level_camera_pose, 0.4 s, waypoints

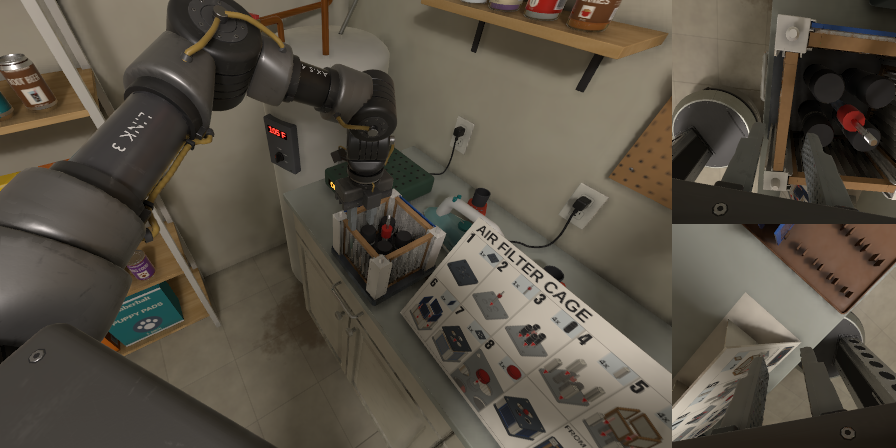R 476 392 20, 0 100 0, -9 0 -100, 30. L 57 504 497, 0 100 0, 91 0 41, 34. Base. Head 25 46. Camera 1589, 0 72 70, 100 0 0
R619598255500600500491500400030 L514626374500600500591500541034 B500500500 E500500

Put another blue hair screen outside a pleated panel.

L515612375501600500600500491040
